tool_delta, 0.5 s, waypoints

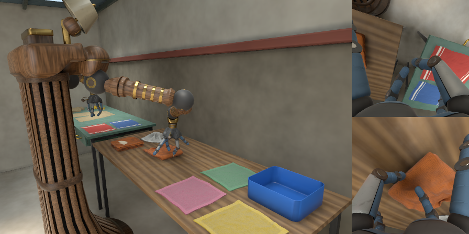R -52 594 1573, -8 99 10, -58 -13 80, 41, tips 0 -31 179, 142 0 161, 0 30 178, -146 0 158. L -737 410 2067, 0 100 0, -99 0 -11, 16, tips 0 18 179, 146 0 157, 0 -18 179, -146 0 158. Base. Camera 649, -1 22 98, 100 4 0

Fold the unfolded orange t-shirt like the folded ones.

R501498506500500500501t500500500i504500497m500500500r500500500 L500500500500500500499t500500500i500500500m500500500r500500500
